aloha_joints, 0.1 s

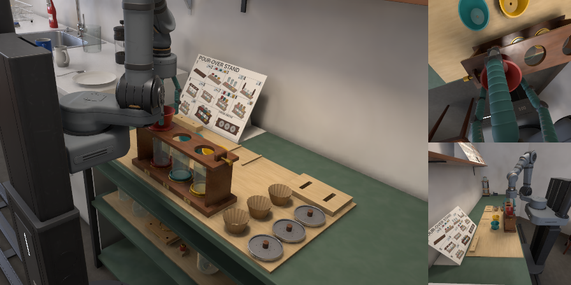R joints 51 -91 -4 138 -13 53 -1, 316 9 1002, -1 0 -100, 43 -90 -1, 105. Torso joints 770. Base. Camera -359 -934 1500, 62 63 -46, 73 -68 5
[0.897, -1.582, -0.067, 2.416, -0.235, 0.928, -0.013, 0.82, 0.770, 0.000, 0.000, 0.000]

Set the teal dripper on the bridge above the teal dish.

[0.887, -1.568, -0.125, 2.349, -0.281, 1.076, -0.061, 0.82, 0.770, 0.000, 0.000, 0.000]
